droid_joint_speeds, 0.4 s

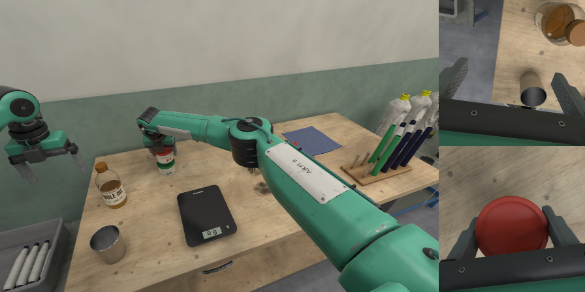R joints 87 -1 -100 40 -102 71 -120, 835 -25 102, 32 -10 -94, -27 -96 1, 77. L joints 92 42 -84 86 91 -98 44, 663 266 233, 0 0 -100, 0 -100 0, 110. Torso joints 720. Camera 140 -26 625, 76 -27 -60, -33 -94 0

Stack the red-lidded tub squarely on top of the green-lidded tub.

[-0.01, -0.02, -0.01, -0.01, -0.02, -0.02, 0.00, 0.34, 0.00, 0.00, 0.00, 0.00, 0.00, 0.00, 0.00, 0.00, 0.000]
